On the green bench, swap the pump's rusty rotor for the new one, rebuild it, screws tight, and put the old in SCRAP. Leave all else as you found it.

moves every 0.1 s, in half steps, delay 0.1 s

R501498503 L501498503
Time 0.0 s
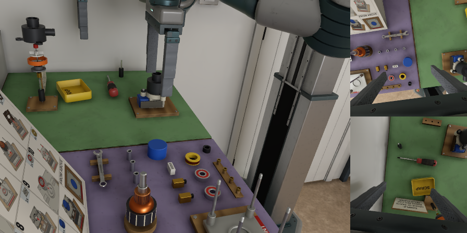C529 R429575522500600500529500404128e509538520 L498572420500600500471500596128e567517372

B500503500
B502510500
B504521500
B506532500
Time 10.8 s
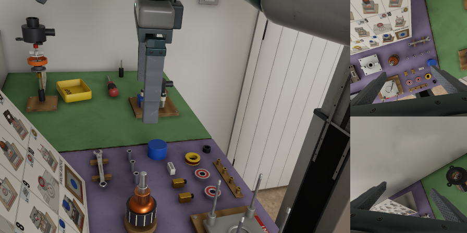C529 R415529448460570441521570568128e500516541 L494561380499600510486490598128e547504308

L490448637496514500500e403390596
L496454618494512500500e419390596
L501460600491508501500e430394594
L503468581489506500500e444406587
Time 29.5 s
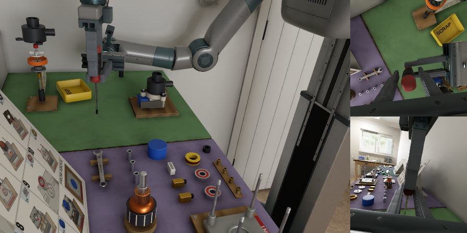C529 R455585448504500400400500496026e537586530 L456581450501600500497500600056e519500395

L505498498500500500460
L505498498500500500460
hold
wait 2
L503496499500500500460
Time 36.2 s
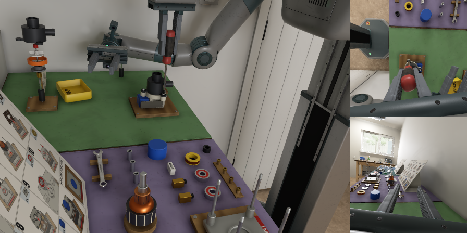C529 R456585464504500400400500496050e538587540 L503573479500600499416499446029e518494396

L499514497502344501500e501516498
L500512496502342501500e502518496
L500512496502340501500e502520496
L500512494502340501500e502520494
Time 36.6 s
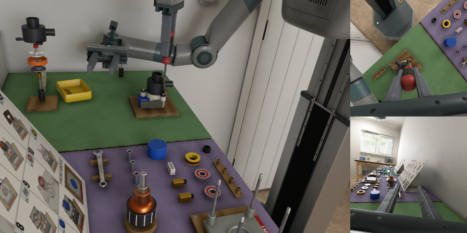C529 R456585464504500400400500496050e538586539 L502573478500600499483499402029e518495396

Re496502498 L502512494502340501500e503518493
L502512494500340500500
L504512495500340500500
L504512495500340500500
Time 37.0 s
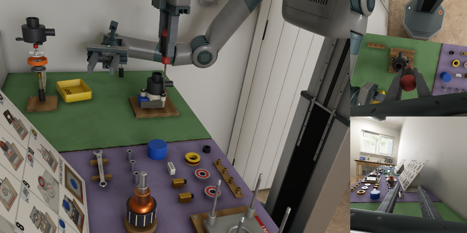C529 R456585464504500400400500496050e538586539 L502573478500600500563500422029e519496395

L507512494500340500500
L507512494500340500500e502520494
L507512494500340500500e502514496
L508512497500340500500
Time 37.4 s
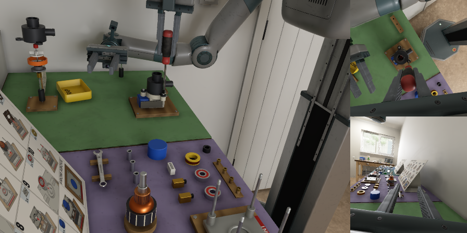C529 R456585464504500400400500496050e538586539 L502573477500600500600500496029e519498395

L508512497500340500500
L507512499500340500500
L507512499500340500500
L506512500500340500500
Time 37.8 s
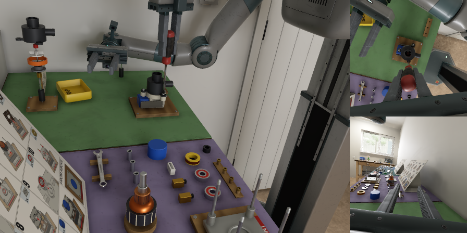C529 R456585464504500400400500496050e538586539 L503573477500600500568500573029e519500394

L506512500500340500500e502522501
L506512500500340500500e502522501
L506512502500340500500e502522501
L506512502500340500500e503524499
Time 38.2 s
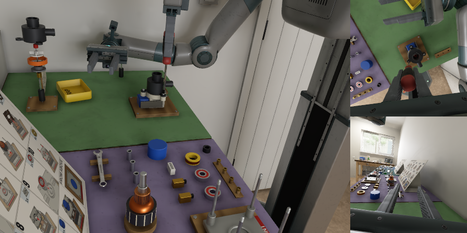C529 R456585464504500400400500496050e538586539 L503573477500600500490500600029e519502394

L504512502500340500500
L504512502502340501500
L504512502502342501500
L502512501502374501500
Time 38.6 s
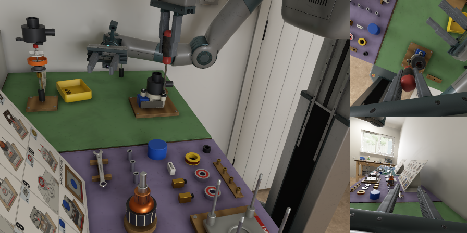C529 R456585464504500400400500496050e538586539 L504573478500600500418500558029e519504395

L502512501501420498500
hold
hold
hold
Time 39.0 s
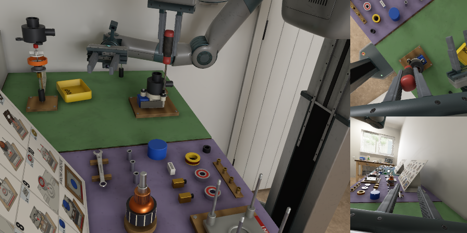C529 R456585464504500400400500496050e538586539 L503573478500600500401500517029e520507395

hold
L504500500502500501500
L503492499502508501500
L503488497502548501500e499486497
L503488497501594498500e499478493
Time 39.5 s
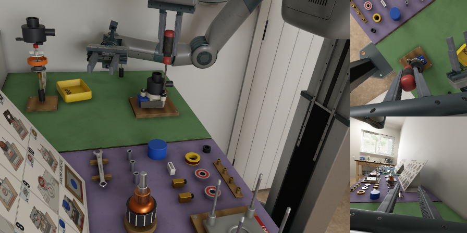C529 R456585464504500400400500496050e538586539 L503573478500600500401500517029e520507395

L506490496500630500500e499476493
L506494496500648500500e499482497
L506498496500654500500
L502498494500658500500
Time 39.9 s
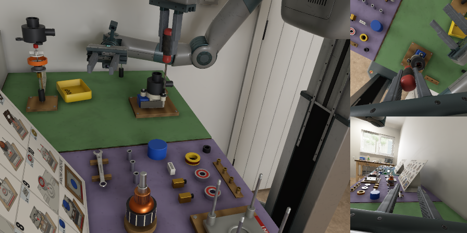C529 R456585464504500400400500496050e538586540 L504572478500600500426500567029e519504395

L502498494500658500500
L502498496500658500500e498484499
L502498496500658500500
L502498496500658500500
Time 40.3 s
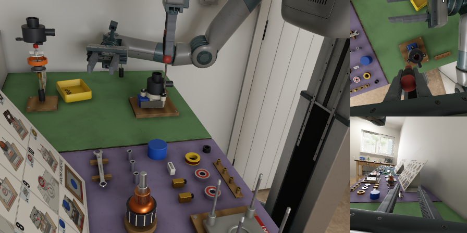C529 R456585464504500400400500496050e538586539 L504572477500600500502500600029e519502394

L502498496500658500500
L499498497500658500500
L499498497500658500500e498488504
L498498499500658500500
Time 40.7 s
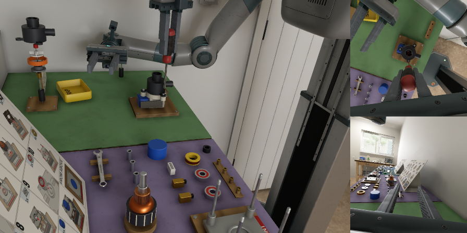C529 R456585464504500400400500496050e538586540 L503572477501600500576500565029e519500394

L498498499500658500500
L500498500500658500500
L500498500500658500500e498488504
L502498501502658501500
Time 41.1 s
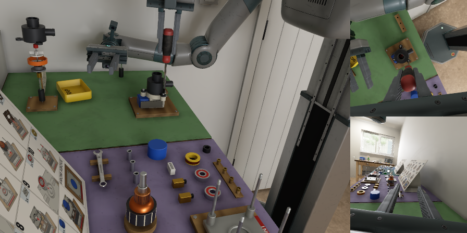C529 R456585464504500400400500496050e538586539 L503572477500600499599499485029e519498395

L501498503502658501500
L503496503502660501500
L503496503500660500500
L504496502500658500500e499490502
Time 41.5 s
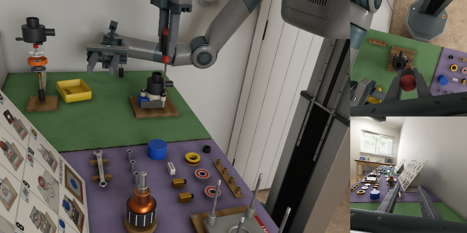C529 R456585464504500400400500496050e538586539 L502572478500600500554500416029e519497395

L504500502500652500500
L504508500500616500500
L504518500500564500500
L503518499502488501500
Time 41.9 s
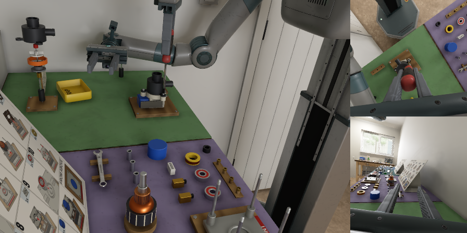C529 R456585464504500400400500496050e538587539 L502572478500600500476500403029e519496396

L502512496502420501500
L502512496502374501500
L500512496500350500500e502516496
L500512494500342500500
